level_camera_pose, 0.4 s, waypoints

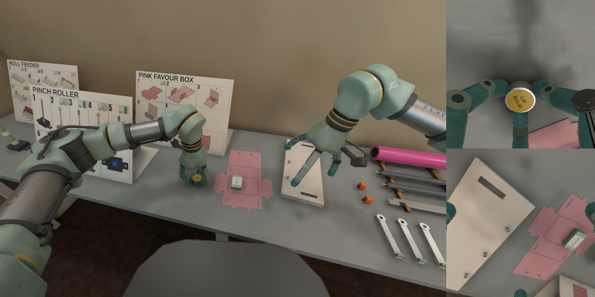R 238 379 341, -19 98 2, -97 -20 14, 142, tips 0 -82 147, 71 41 147, -71 41 147. L -94 498 392, 0 100 0, 13 0 99, 30, tips 0 23 147, 20 -12 147, -20 -11 148. Base. Head 3 42. Camera 514, 0 67 74, 100 0 0
R559595335481598502403480514142t500500500i500500500m500500500 L477624348500600500513500599030t500500500i500500500m500500500 B500500500 E500500

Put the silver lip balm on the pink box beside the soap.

R560596336480598503403480514142 L476624348500600500513500599014t500492496i489506494m511507494
